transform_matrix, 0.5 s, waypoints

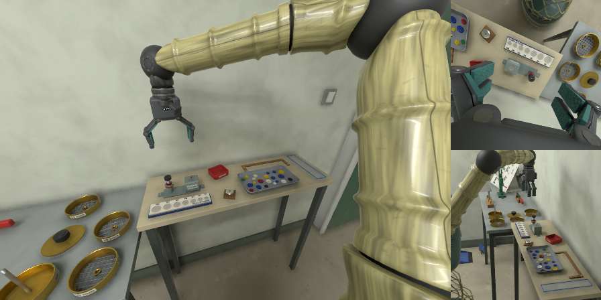R 634 -53 255, 0 0 -100, 0 100 0, 112. Camera 134 -36 465, 82 -35 -46, -39 -92 0
matrix: -1.000 0.000 0.000 0.634 0.000 1.000 0.000 -0.053 0.000 0.000 -1.000 0.255; gripper: 0.112

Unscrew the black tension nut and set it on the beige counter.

matrix: -0.970 0.244 -0.001 0.644 0.244 0.970 0.002 -0.044 0.001 0.001 -1.000 0.240; gripper: 0.057
